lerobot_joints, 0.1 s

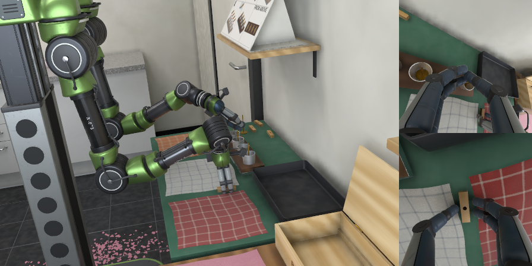R joints 9 2 112 42 -107 100, 479 -214 18, 9 -1 -100, -10 -100 0, 25, tips 0 -21 145, 12 21 146, -12 21 146. L joints -20 0 118 43 -51 104, 584 -24 151, 71 -28 -65, 9 -88 47, 0, tips 0 6 145, 12 -5 146, -12 -4 146. Torso joints 568. Base. Camera 260 -1405 695, 12 92 -37, 98 -16 -10
{"right_j1.pos": 9.4, "right_j2.pos": 1.6, "right_j3.pos": 112.3, "right_j4.pos": 42.4, "right_j5.pos": -106.6, "right_j6.pos": 99.8, "right_grip.pos": 20, "right_thumb_x.pos": 0.0, "right_thumb_y.pos": -21.4, "right_thumb_z.pos": 145.3, "right_index_x.pos": 11.5, "right_index_y.pos": 20.9, "right_index_z.pos": 146.2, "right_middle_x.pos": -11.5, "right_middle_y.pos": 21.0, "right_middle_z.pos": 146.3, "left_j1.pos": -19.6, "left_j2.pos": 0.3, "left_j3.pos": 117.9, "left_j4.pos": 43.3, "left_j5.pos": -50.7, "left_j6.pos": 104.4, "left_grip.pos": 0, "left_thumb_x.pos": 0.0, "left_thumb_y.pos": 5.6, "left_thumb_z.pos": 144.9, "left_index_x.pos": 11.5, "left_index_y.pos": -4.7, "left_index_z.pos": 146.4, "left_middle_x.pos": -11.5, "left_middle_y.pos": -4.4, "left_middle_z.pos": 145.9, "t1.pos": 568.5, "forward.pos": 0.0, "left.pos": 0.0, "turn_left.pos": 0.0}

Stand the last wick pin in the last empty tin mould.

{"right_j1.pos": 9.4, "right_j2.pos": 1.5, "right_j3.pos": 112.2, "right_j4.pos": 42.4, "right_j5.pos": -106.4, "right_j6.pos": 99.6, "right_grip.pos": 21, "right_thumb_x.pos": 0.0, "right_thumb_y.pos": -21.8, "right_thumb_z.pos": 144.8, "right_index_x.pos": 11.5, "right_index_y.pos": 21.0, "right_index_z.pos": 146.2, "right_middle_x.pos": -11.5, "right_middle_y.pos": 22.3, "right_middle_z.pos": 147.1, "left_j1.pos": -18.3, "left_j2.pos": -0.1, "left_j3.pos": 118.2, "left_j4.pos": 44.7, "left_j5.pos": -51.5, "left_j6.pos": 103.3, "left_grip.pos": 0, "left_thumb_x.pos": 0.0, "left_thumb_y.pos": 3.5, "left_thumb_z.pos": 143.7, "left_index_x.pos": 11.5, "left_index_y.pos": -3.6, "left_index_z.pos": 145.2, "left_middle_x.pos": -11.5, "left_middle_y.pos": -3.4, "left_middle_z.pos": 145.4, "t1.pos": 568.3, "forward.pos": -0.1, "left.pos": -0.1, "turn_left.pos": 0.0}
